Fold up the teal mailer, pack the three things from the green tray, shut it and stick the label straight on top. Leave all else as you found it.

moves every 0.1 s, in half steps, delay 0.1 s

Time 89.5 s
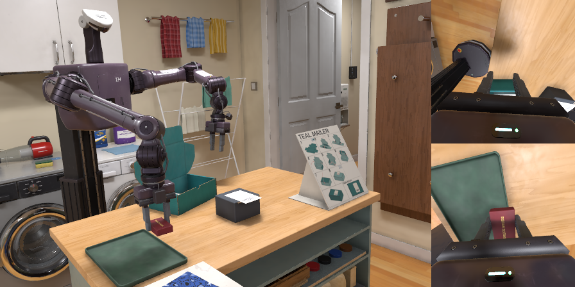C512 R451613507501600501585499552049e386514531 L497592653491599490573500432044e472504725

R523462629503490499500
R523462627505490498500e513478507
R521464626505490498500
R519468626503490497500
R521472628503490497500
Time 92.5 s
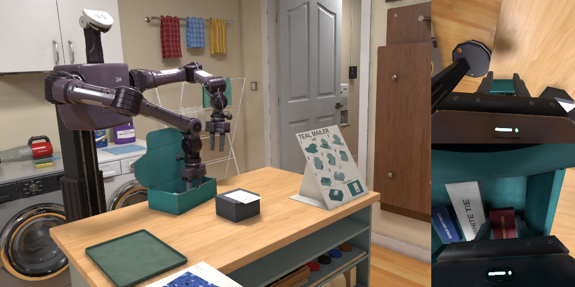C512 R472630612500600500559500581049e420525571 L497592654491599490573500432044e472504725

hold
hold
R499498497
hold
R497500497
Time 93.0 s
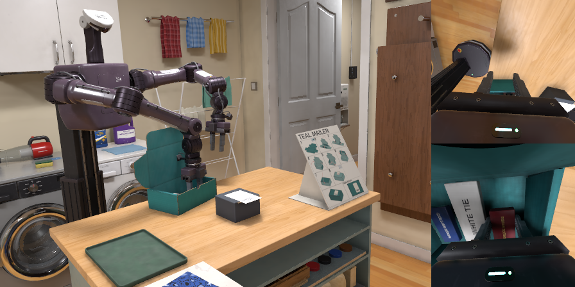C512 R473630612500600500559500580049e420525572 L497592654491599490573500432044e472504725

hold
hold
R496500499500500500510 L456488499e495484509
R496496499500500500509 L414478497500498500500e488480521
R496476499 L397474498e488490523
R498450499501502498500 L404476496500498500500e491488514
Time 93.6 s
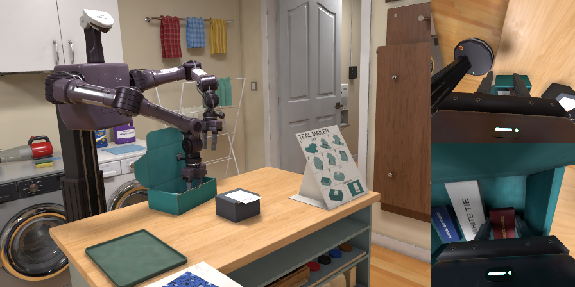C512 R472630612500600500559500580057e420525572 L486589653491599490574500433044e470501728

R501428498506506494500 L428486481500496500500e501482492
R499418497511508493500 L455496465502492501500e512482466
R500414494513510492500e482454454 L465498454501490503500
R498418489513514494500e476460453 L468498457499492502500e512494477
R483438452510528497500e462478438 L479500476500496500500e509506480
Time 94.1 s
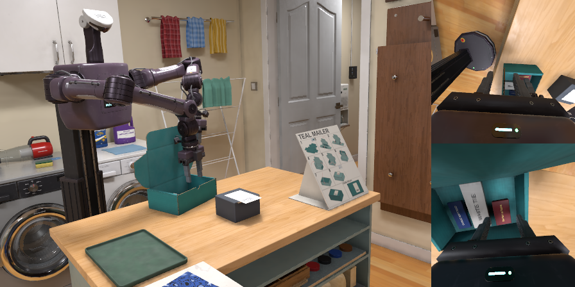C512 R473609611506599508565490576058e417515561 L471587646491599489578500438044e471497725

R465462413506544502500e446492424 Le506506489
R452472394504554506500e435496420
R443476395506556506500e427498424
R434474409506558506500e424484433 Le501496496
R423474422506558508500e419474440
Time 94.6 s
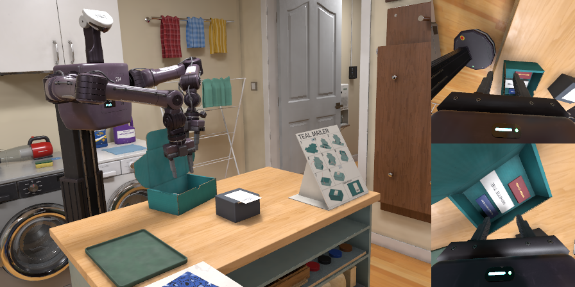C512 R462599587508599511591488539058e400511541 L469587644491599489579500438044e472498722

R414474432506558508500e414482449
R412470437504558508500e407482452
R411472439504560508500e407482463
R410474441506560508500e401488469
R407472446506558508500e394490476
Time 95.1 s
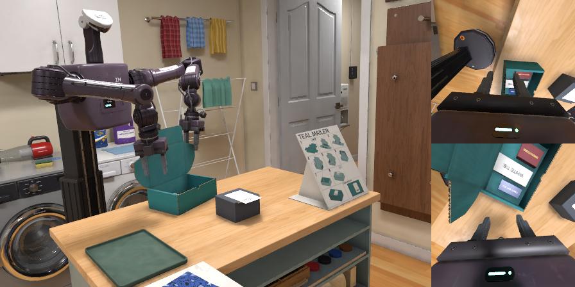C512 R439592569508599511598494483058e374506526 L469587644491599489579500438044e472498722

R403476464504554508500e397490485
R407482512502536505500e424498494
R423490558501518503500e464504500
R466496567501510503500e516496503
R511500555501508503500
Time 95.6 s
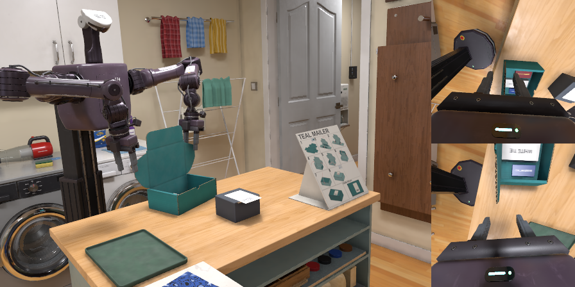C512 R416587570508599512586499449058e350505523 L469587644491599490579500438044e472498722

R531500545499508502500
R530498540500508500500
R516498527
R500498511500502500500
hold
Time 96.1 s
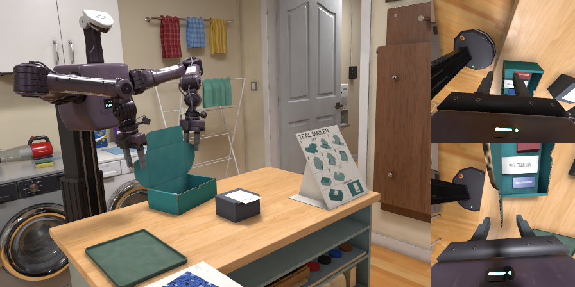C512 R422587579508599511583500444058e363503524 L469587644491599490579500438044e472498722

hold
R500500500
hold
R502500501
R503500499 L499500502
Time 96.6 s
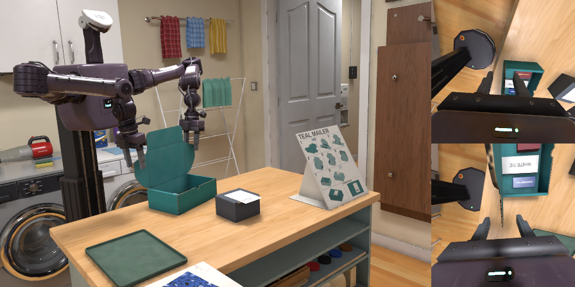C512 R422587579508599511582500443058e363503524 L469587644491599490579500438044e472498722

hold
hold
R499498502500500500460 L499498502500500500460
R499498504500500500460 L501498503498500499460
R501498504500500500460 L504498501498502499460
R501498504 L504498501
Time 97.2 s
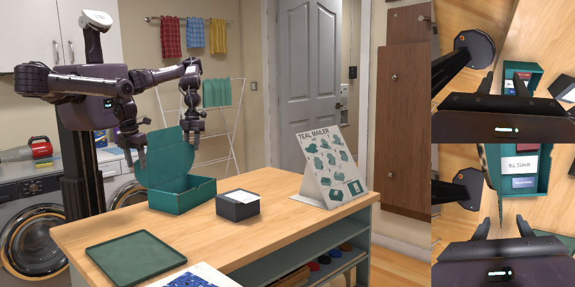C512 R423587579508599511582500443058e364503524 L470587644491599489579500438044e472498723

R501498504501500498460 L503498503
R499498504501500498460 L504500501500502500463
R502498501500492500500 L505500498500508500500
R508498494500480500500 L506498494500520500500
R520500490500452500500 L512498483500548500500
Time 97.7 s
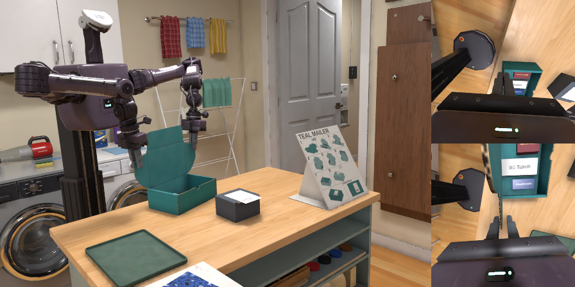C512 R423587580508599512584500445009e364503524 L471587644491599489576500436003e472498722

R531500490500424500500e537488509 L518500472500576500500
R538500494500412500500e555480517 L514500465500588500500
R540500501498410499500e565464525 L509500463498590499500
R537500509499410497500e567460532 L501500462499592497500
R535500516499410497500e567468534 L494500462499592497500
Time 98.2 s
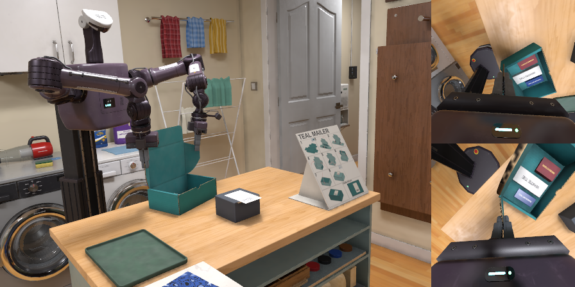C512 R432587578498599515600501509002e375498528 L476587636485599497520500402002e474494708

R532500524499410497500e571478540 L487500464499590497500
R529500527501416498500e566480542 L484500467499584497500
R517500519501448498500e539492527 L488500481498552499500
R506500508501482498500e514500509 L493500495498518499500
R499500504 L497500501
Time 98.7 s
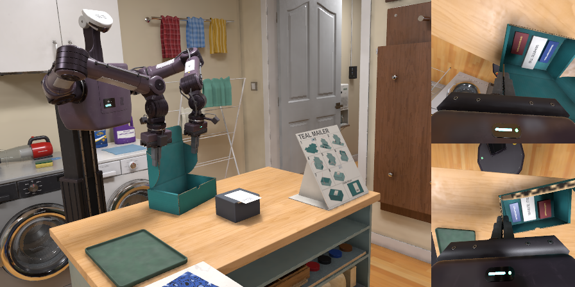C512 R440587582489599510567500574002e390491537 L473587627487599508448500414002e473488690

hold
R496500501500506500540 L501500504500494500540
R487500493500536500540 L507500522500458500540
R476500485500568500540 L512498538500422500540
R465500484500586500540 L507498547500408500540e505518576
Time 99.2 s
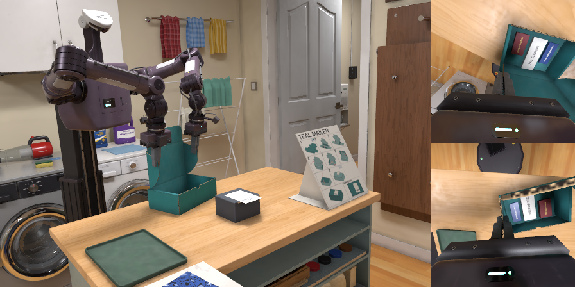C512 R439587581490599511575500567002e388492535 L474587629487599506459500409004e474490693

R462500487503590499540 L499498546499408502540
R468498489523586502540e411532463 L496498537495414521540
R477498488546580501540 L496500524487420544540
R486500485560578493540 L505500517474422555540
R488500485565578485540 L508500513464422555540
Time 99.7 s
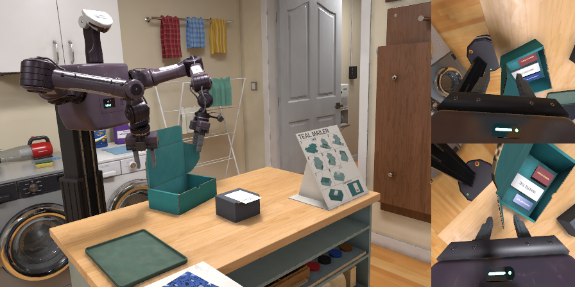C512 R431587578504595531600499492053e364501524 L475587639472595486541499409065e473498717

R487500493565578472540 L502500513452422551531
R489498502560574462528 L494498511444426544500
R488494517551562458500 L481494510444438533500
R486492527541550457500 L472494507445450523500
R489494530536546458500 L468494501447454519500
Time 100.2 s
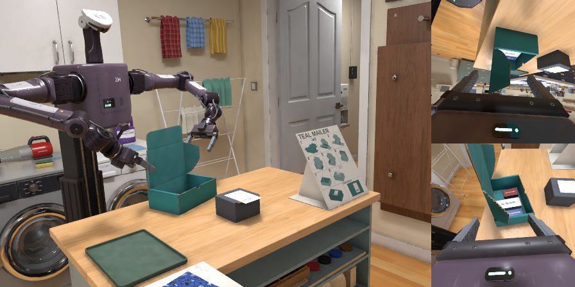C512 R428587577558559557571499429110e319514530 L474587642465559427590499457110e455516751

R496496528522552467500 L471494492463448510500
R504498525507564486500 L476496485484436503500
R510496520501566496500 L481496481496432501500
R509498516499564497500e601568461 L489496483498436499500
R511500510498558499500e612606476 L495498485499442497500
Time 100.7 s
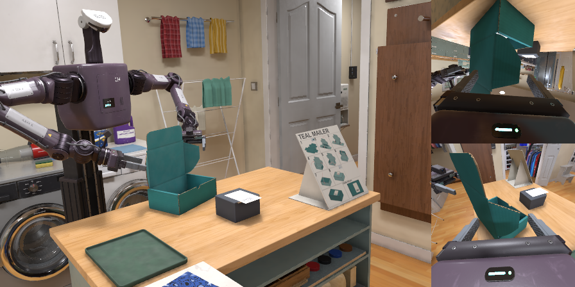C512 R428586583591534523524500403110e319516530 L468586640509535407600500510110e441516762

R506504508502544501500e585602494 L497500490500464500500
L497500497500486500500
hold
hold
R497498503500500500500
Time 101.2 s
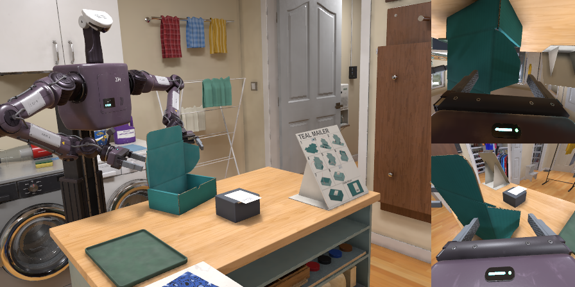C512 R430586584594534496496500400110e334532527 L468586638535534413593500537110e443519761

R499500502
L498500499
L496500499
L496498499
hold
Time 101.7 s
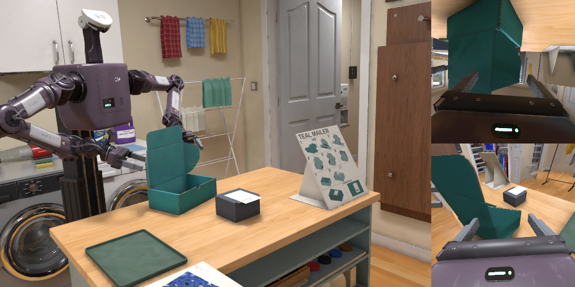C512 R430586584594534496496500400110e334532527 L467586638535534413593500537110e443520761

hold
hold
R519498513 L496500475502502501500
R538498524501500503500 L494500451501504503500e544518467
R536498519502494501500 L496500456501510503500e535510472
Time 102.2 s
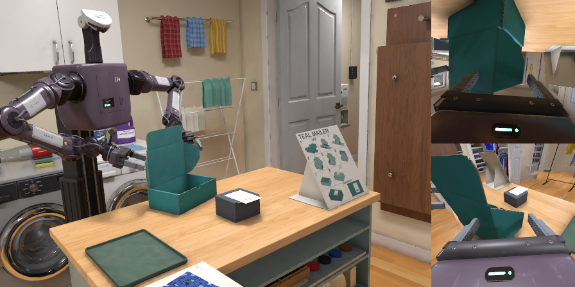C512 R433586587594534496496500400110e336533527 L466586634534535412593500536110e444521759

R522498510500484500500 L499500474500518500500
R517498512500476500500 L490498480500524500500
R519498519500470500500 L484498473500528500500
R523498525500474500500 L482498468500526500500
R528498529500482500500 L481498464500518500500
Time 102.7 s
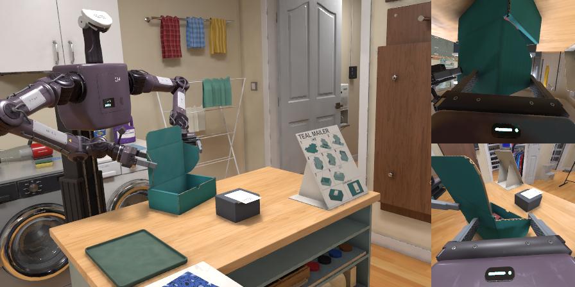C512 R440586590593535514515500401110e336529526 L465586626516535408599501517110e451522754

R529498533500490500500 L475498462500510500500
R526498535 L473498463
R515496524 L481498476
R505498510
hold
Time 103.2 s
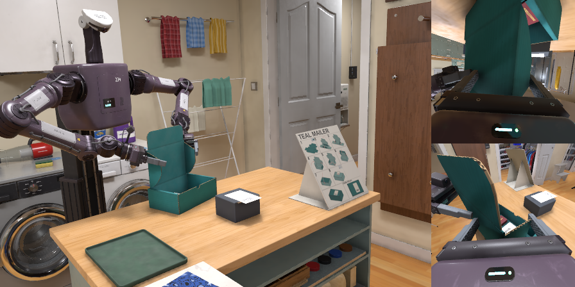C512 R446586597591535521522501403110e342530525 L461586618508535407600501509110e456524749

L496498501
hold
hold
R519508494515504518500 L517510493512500519500
R536520487529504538500 L537520485527502539500
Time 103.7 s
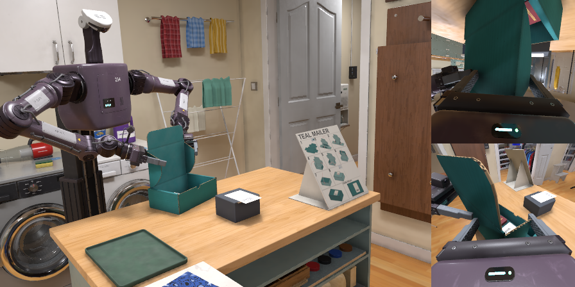C512 R446586597591536521522502402110e343531525 L461587618508537407599503510110e456524749

R541528479533504545500e529460489 L543526479535502546500
R535532474534502548500 L538532477537500547500
R529536472534502548500 L531536477535500544500e548490430
R523540476532502547500 L526538481535500544500e547492421
R519542481532502547500 L522542485535498544500e542496415
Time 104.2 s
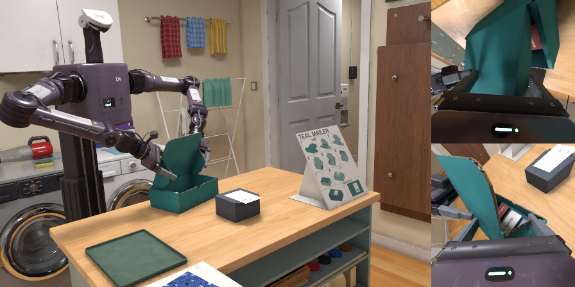C512 R456595591570561536511540409110e350523523 L472595612485562423590540515110e466521736

R513540481529502544500 L517542487532498541500
R488504468516500527500 L509526493519500524500
R461464459502502513500 L501508498508500507500
R462440482478514522500
R477438511455524537500e582446501
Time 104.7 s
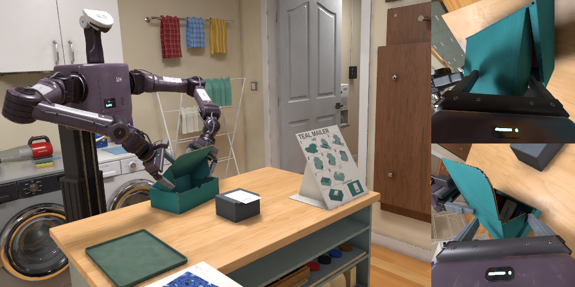C512 R454596583552573545495555417110e353520523 L475602609468570436578558524110e473521720

R493440521446528540500e649432523
R503442516444528540500
R529436495449524537500e670408579
R560428474457522532500e641384600 L503498503
R566470462475514523500e592404589 L510480525
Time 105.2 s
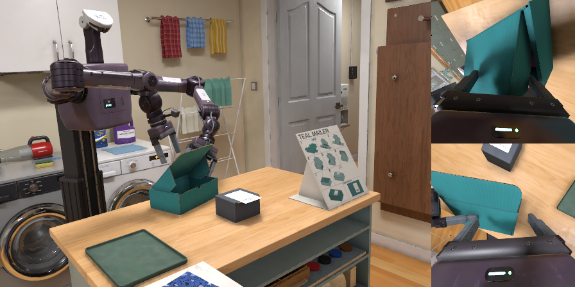C512 R457579584525597495462505408110e386501532 L475602609469570436578557524110e473521720

R560530457493504514500e552468552 L522460552501500498500
R548564460503500510500 L506460561501522479500
R537574466504500506500 L477472553501552454500
R531582471504500506500 L457490532503566442500
R525586477506500508500 L447508507502568439500e512464472
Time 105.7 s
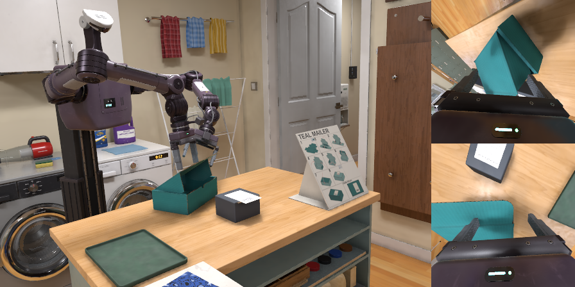C512 R471590574513599490458497409110e402494545 L475595623471577443593538504110e471514728

R517584483506500508500 L436526471502564441500
R510578489504498506500 L428542441502556446500
R502552494 L423548422501554448500
R497520497500500500500 L424548420501552449500e519504367
L446530449501536466500
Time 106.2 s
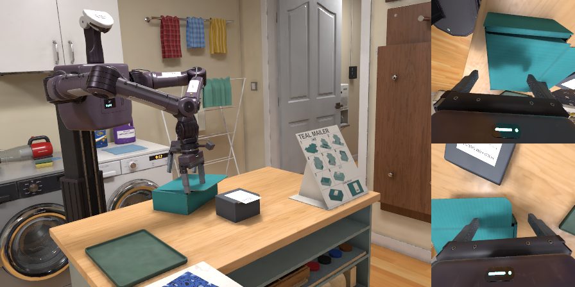C512 R476608571507600495458498409110e408507549 L458605610488590457586488450110e476510710

L477510481
L497500501499500497500
hold
L501498504
hold
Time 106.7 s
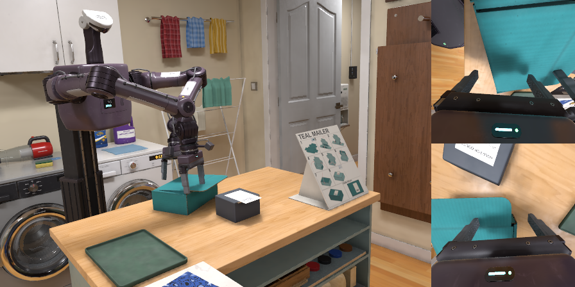C512 R475608571508600494458498409110e408507548 L453608605493591458578479441110e477510698

hold
R527504495500492500500 L514516479506484508500
R557508488500484500500 L526530462511472517500
R569512484499482502500 L523526472510480514500
R565516485499482502500 L510514489504492506500
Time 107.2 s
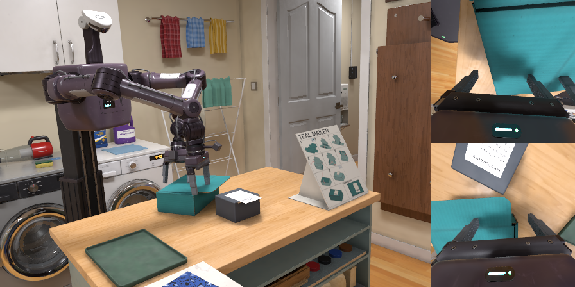C512 R483609569507600496465498406110e411508553 L456612600491592462586488451110e477513693

R535528496
R505540504 L497506508501500498500
R490562505500500500500 L496506505499500497500
R480584508499500508500 L500502500497500497500
R475610510497500516500 L504498499494500492500
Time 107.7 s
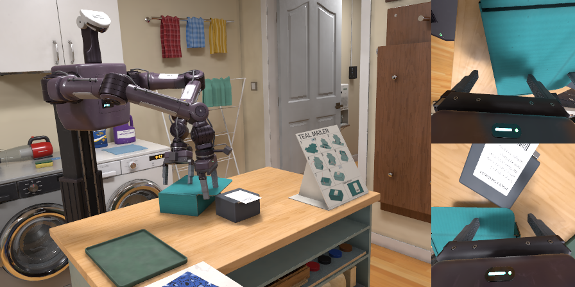C512 R490612568509600502472504404108e416514560 L456612600493592461587486453110e477514691

R508504501497500501500 L511504500501500503500
R506502502500500500500
hold
R490500503
hold
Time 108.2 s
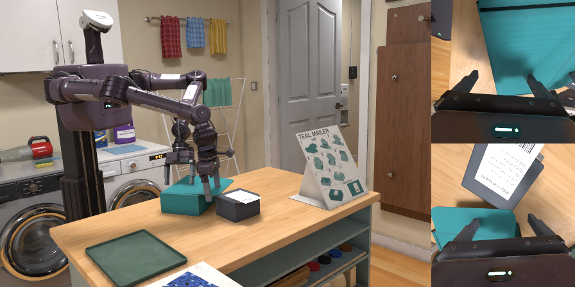C512 R492613568509599507473509404110e415515559 L458612599493592461587486453110e477514692

L497500503502496501500
L507496492503484503500
L517494481503476503500
L524498481501484503500
R493502502497500501500 L521506488
